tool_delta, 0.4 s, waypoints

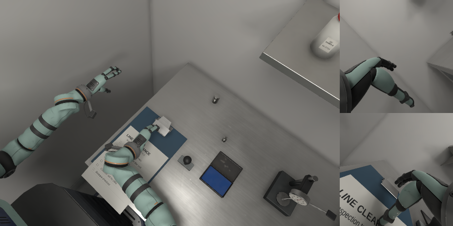R -40 830 283, 30 89 35, 58 -46 67, 80, tips 9 -18 100, 17 75 105, 3 74 105. L -193 760 486, 47 71 53, -46 71 -54, 81, tips 13 10 103, 18 -89 104, 3 -90 105. Camera 1767, 4 91 42, 100 -5 0

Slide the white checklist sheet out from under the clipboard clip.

R501499468495501499501t500499500i499501500m500500499 L500500500
